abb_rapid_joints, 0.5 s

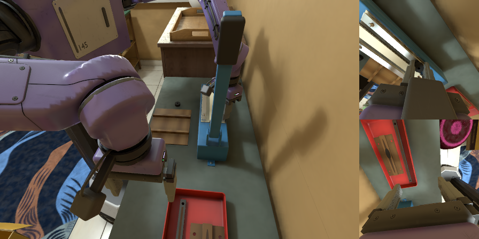R joints 126 64 48 107 -51 -92 -43, 482 -328 196, 0 0 -100, -96 -29 0, 94. L joints 103 13 55 78 -49 -74 129, 546 52 100, 0 0 -100, 78 -62 0, 24. Torso joints 771. Base. Camera 624 -451 524, -32 67 -67, 91 40 -4
T_ROB_R: MoveAbsJ [125.7,64.0,47.6,107.2,-51.1,-91.7,-43.4], vmax, fine, tool0;
T_ROB_R: g_MoveTo 94.0;
T_ROB_L: MoveAbsJ [102.7,13.0,55.4,78.2,-48.7,-73.9,128.5], vmax, fine, tool0;
T_ROB_L: g_MoveTo 23.6;
Set_torso [770.7];
Set_base [0.0,0.0,0.0];

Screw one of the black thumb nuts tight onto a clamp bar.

T_ROB_R: MoveAbsJ [125.6,64.1,47.5,107.4,-51.3,-91.6,-43.4], vmax, fine, tool0;
T_ROB_L: MoveAbsJ [97.0,16.5,64.0,78.7,-55.3,-80.4,78.2], vmax, fine, tool0;
T_ROB_L: g_MoveTo 0.0;
Set_torso [772.2];
